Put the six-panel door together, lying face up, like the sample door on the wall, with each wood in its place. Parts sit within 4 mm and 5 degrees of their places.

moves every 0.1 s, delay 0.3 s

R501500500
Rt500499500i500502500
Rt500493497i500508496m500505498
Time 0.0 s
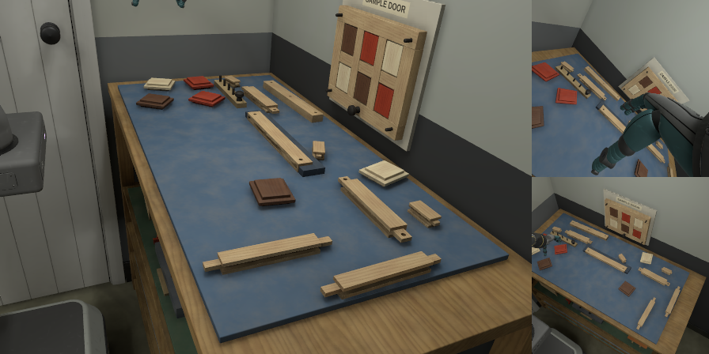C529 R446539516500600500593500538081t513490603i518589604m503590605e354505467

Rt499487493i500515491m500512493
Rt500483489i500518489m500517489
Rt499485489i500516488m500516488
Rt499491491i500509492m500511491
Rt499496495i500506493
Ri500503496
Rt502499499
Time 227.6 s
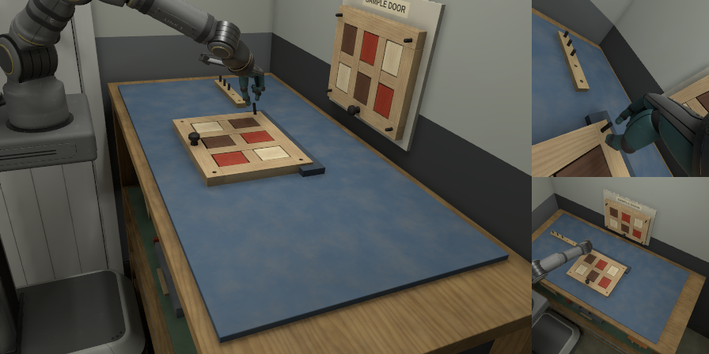C529 R500598530508599511559487580012t513522604i513557605m505536562e414524484

R506508508493500504500
R508511511491500506500
R508511511491500506500
R506508508493500504500
hold
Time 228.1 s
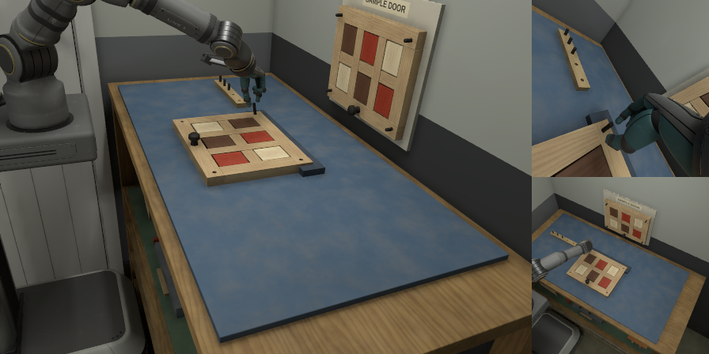C529 R501599531505600507559491580012t513522604i513557605m505536562e415525486

R501501502498500501500
hold
hold
hold
R501508500t500504500i500495500
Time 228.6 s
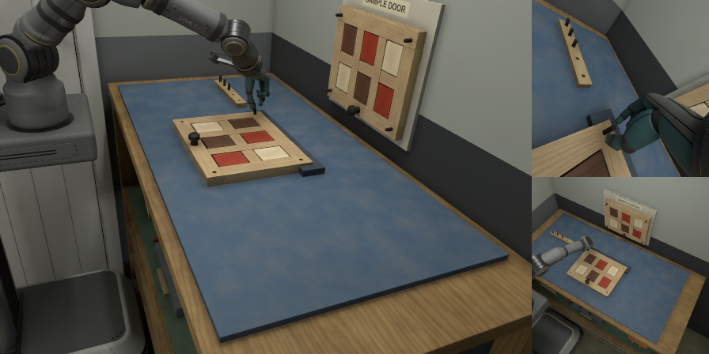C529 R503602533500600500559500581012t513522604i513557605m505536562e419527492

R501515500
R501516501i500495500
Rt499503500i500495500
Rt500503500i501495500
Ri501495500
Rt500499500i501494500
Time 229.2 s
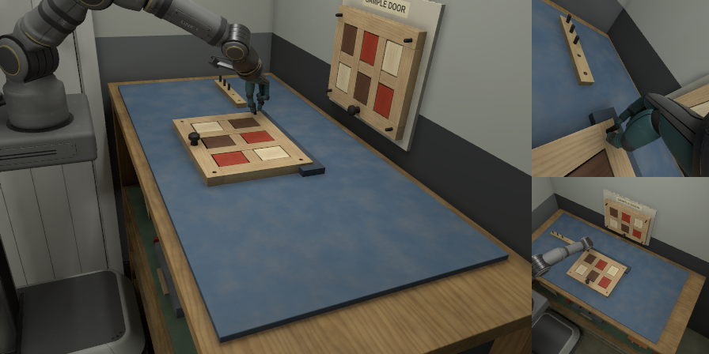C529 R503605534500600500559500581007t513526604i513553605m505536562e420528492

Ri500495500
Ri500494499
Rt501505499m500500499
Ri501496498m500500498
Rm500500497
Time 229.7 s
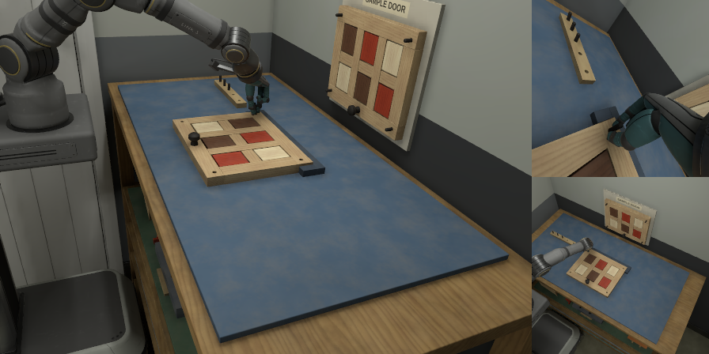C529 R503606534500600500559500581002t513527604i514546606m505536562e421528492

Rm500500497
hold
R500499500m500500498
R500498500
R500497500
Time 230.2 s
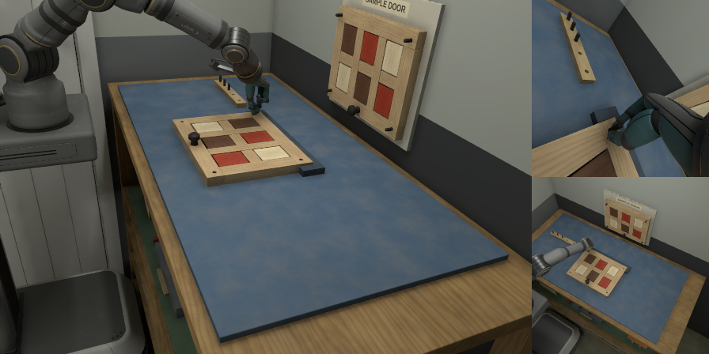C529 R503606534500600500559500581000t513528604i514544605m505536560e421528492

R500496500
hold
hold
hold
hold
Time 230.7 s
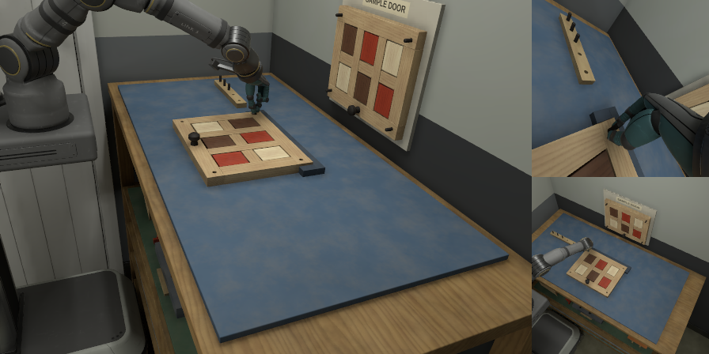C529 R503605534500600500559500581000t513528604i514544605m505536558e421528492

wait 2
R500496499
R500492499
R500488500
R500487500
R500485500
R500484500
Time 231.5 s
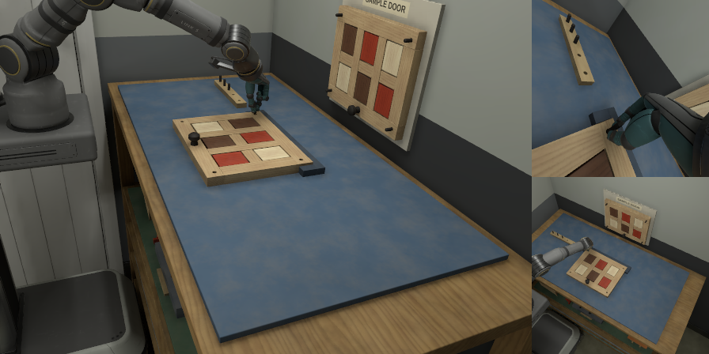C529 R503604534500600500559500581000t513528604i514544605m505536558e420528492

R500487500t499504499i500496499m500501499
hold
Rt500504499
Ri501495498
Rt501504499
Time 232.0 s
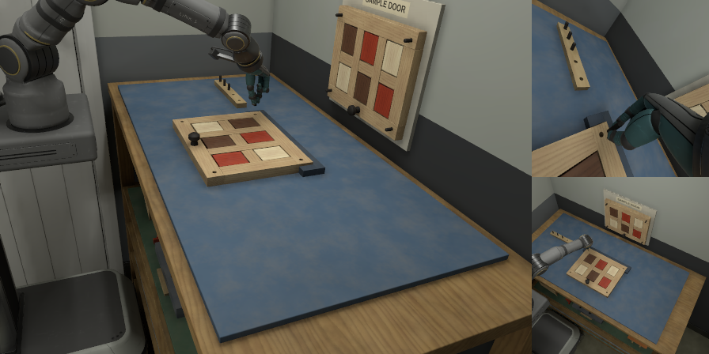C529 R503599534500600500559500581000t513528604i514544605m505537558e418526493

Rt501505499m500500499
R501501500500500502500
R501503499501500505500
R502505499502500508500
R502506499502500509500
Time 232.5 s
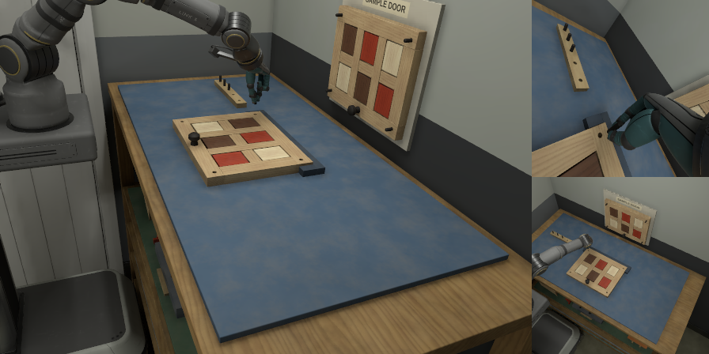C529 R503598534500600500559500581000t512528604i514544605m505537557e418525493

R502506500502500510500
R502506500502500510500
R502506499502500510500
R501506499502500509500
R501505499502500507500
